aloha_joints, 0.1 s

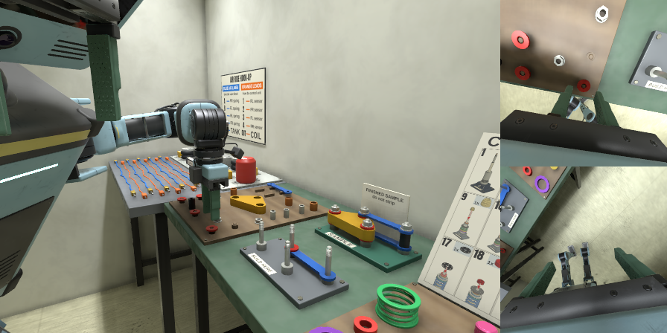R joints 161 39 -82 106 -52 109 -104, 398 -169 311, 0 0 -100, 0 -100 0, 110. L joints 133 68 -92 131 96 -92 97, 399 287 56, 0 0 -100, 55 -83 0, 40. Torso joints 285. Base. Camera 558 -380 317, -9 97 -22, 100 9 -1
[2.313, 1.183, -1.605, 2.293, 1.674, -1.608, 1.699, 0.37, 2.812, 0.678, -1.435, 1.846, -0.913, 1.910, -1.818, 1.00, 0.285, 0.000, 0.000, 0.000]

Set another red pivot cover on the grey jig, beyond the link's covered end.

[2.308, 1.182, -1.608, 2.290, 1.668, -1.604, 1.697, 0.37, 2.812, 0.678, -1.436, 1.845, -0.913, 1.910, -1.819, 1.00, 0.285, 0.000, 0.000, 0.000]
